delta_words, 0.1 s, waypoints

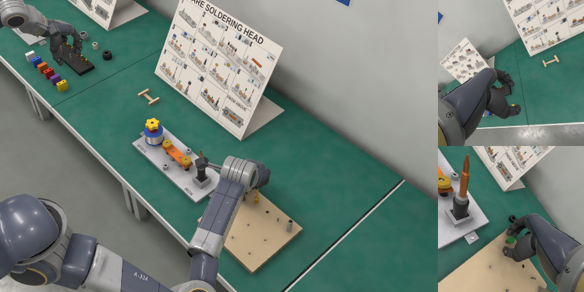R 67 1065 798, 0 100 0, 38 0 93, 28, tips 15 25 125, 24 68 125, 6 68 125, -10 40 66, -21 39 59. L -442 904 1166, 0 100 -1, -53 -1 -85, 48, tips 15 -15 124, 24 -78 125, 6 -78 125, -10 -40 66, -21 -39 60. Base. Camera 1097, 0 74 67, 100 0 0

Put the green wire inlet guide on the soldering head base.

R right 0 cw 1 close 12t500507500i500494501m500493500r500500500l500500500 L right 0 open 1t500500500i501501500m499500500r500499500l500500500 B500500500
